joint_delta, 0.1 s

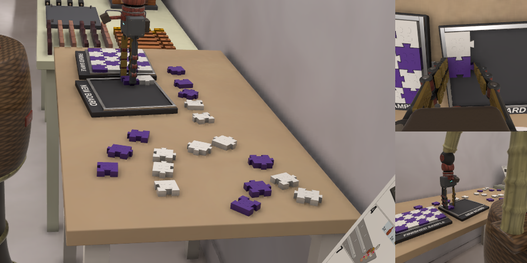R joints -27 12 35 106 0 26 6, 444 209 45, 0 0 -100, 37 -93 0, 51. Torso joints 265. Base. Camera 667 -1633 659, 0 92 -39, 100 4 9

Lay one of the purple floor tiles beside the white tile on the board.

R499501500499499500502515
